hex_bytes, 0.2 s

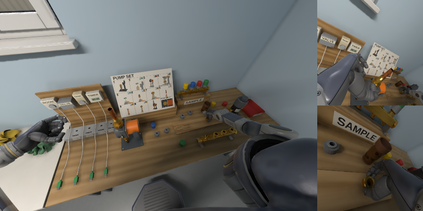R 426 757 513, 1 100 0, 24 0 97, 31, tips 15 23 124, 24 69 125, 6 69 125, -10 41 57, -22 41 52. L -375 387 219, 90 30 31, 33 0 -94, 30, tips 16 -16 107, 16 -78 107, 6 -44 74, -10 -40 66, -22 -39 59. Base. Head -14 49. Camera 788, 0 75 66, 100 0 0

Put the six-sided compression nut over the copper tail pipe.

7FF8056998038027E3D53800800800800800800800800800800800800800800800800800800800800800AF7800800800800800800800800800800800800800800800800800800800800
